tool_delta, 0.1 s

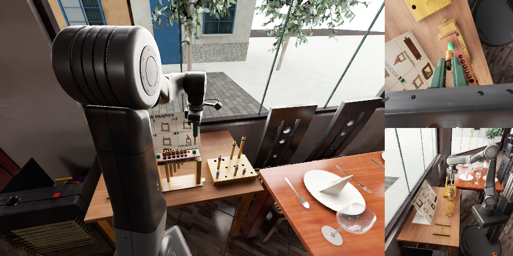R 15 412 537, 0 100 0, -18 0 -98, 10. Base. Camera 766, 0 59 81, 100 0 0

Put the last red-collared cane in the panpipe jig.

R474504504500499500497
